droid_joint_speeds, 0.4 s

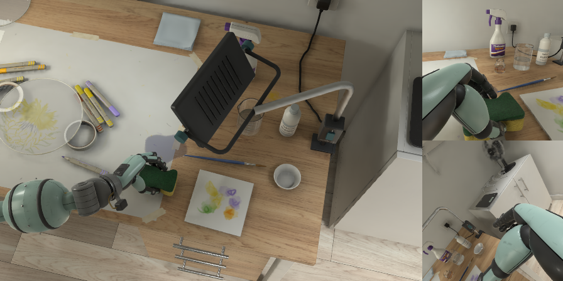R joints 47 44 -27 129 -127 67 -73, 537 -99 302, 22 91 -36, 95 -29 -15, 96, tips 15 -12 123, 21 106 124, 4 106 125, -13 107 122. L joints -4 50 -2 125 14 -61 88, 529 366 51, 52 -32 -79, -70 -69 -18, 44, tips 16 -17 124, 21 -75 125, 4 -77 125, -13 -75 122. Torso joints 283. Camera 365 -88 1320, 24 34 -91, 84 -54 2

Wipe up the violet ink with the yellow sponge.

[0.01, 0.00, 0.00, 0.00, 0.00, 0.00, 0.00, 0.00, 0.000, 0.000, 0.000, 0.000, 0.000, 0.000, 0.000, 0.000, 0.000, 0.000, 0.000, 0.000, 0.17, 0.10, -0.02, -0.41, 0.23, 0.28, -0.16, 0.68, -0.001, 0.008, 0.001, 0.000, -0.004, 0.000, 0.000, 0.000, 0.000, -0.001, 0.007, -0.002, -0.002]
